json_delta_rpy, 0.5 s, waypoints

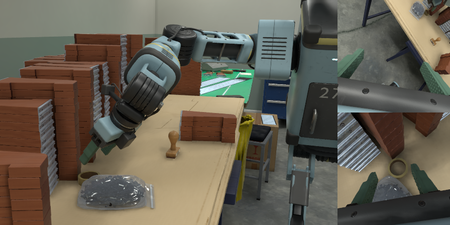R 542 -637 83, -16 -63 -76, -97 25 -1, 65. L 394 61 303, 31 -67 -67, -72 -63 29, 110. Camera 1233 -273 373, -94 -25 -24, -27 96 2

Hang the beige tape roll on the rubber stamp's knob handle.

{"right": {"position": {"x": -10.6, "y": -22.3, "z": -26.2}, "rotation": {"roll": -0.4, "pitch": 0.2, "yaw": 0.1}}, "left": {"position": {"x": -0.1, "y": 0.0, "z": 0.0}}}
